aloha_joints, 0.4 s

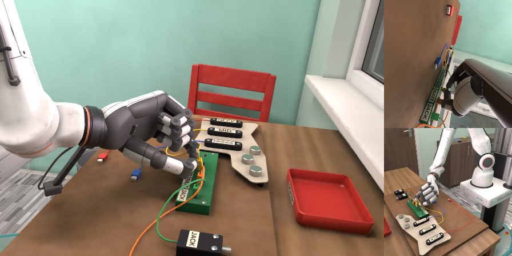R joints 29 19 141 -52 -82 -29, 576 -12 824, 92 4 -39, -1 100 8, 0, tips 24 50 155, 26 79 157, 9 64 89, -15 61 80, -31 59 72. Torso joints 397. Base. Camera 621 -515 1106, -12 91 -40, 99 15 6
[0.499, 0.332, 2.464, -0.910, -1.428, -0.501, 0.00, 0.024, 0.050, 0.155, 0.026, 0.079, 0.157, 0.009, 0.064, 0.089, -0.015, 0.061, 0.080, -0.031, 0.059, 0.072, 0.397, 0.000, 0.000, 0.000]

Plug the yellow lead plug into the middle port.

[0.499, 0.339, 2.461, -0.908, -1.430, -0.504, 0.00, 0.025, 0.057, 0.152, 0.027, 0.073, 0.154, 0.009, 0.064, 0.090, -0.015, 0.060, 0.080, -0.031, 0.060, 0.072, 0.397, 0.000, 0.000, 0.000]
